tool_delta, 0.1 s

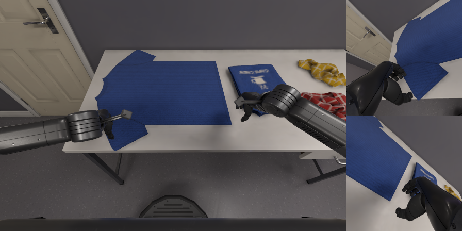R 282 532 392, 0 100 -1, 0 1 100, 50, tips 15 16 124, 21 80 126, 4 81 125, -12 80 122, -28 83 109. L -242 533 311, 0 100 0, 36 0 -93, 49, tips 16 -16 124, 21 -80 125, 4 -80 125, -12 -80 121, -28 -83 109. Base. Head 0 54. Camera 1468, 0 81 58, 100 0 0

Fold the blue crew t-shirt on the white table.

R510518536499500500492t500503500i500495500m500495500r500495500l500495500 L517500536500500493492t499497500i500505500m500505500r500505500l500505500 B500500500
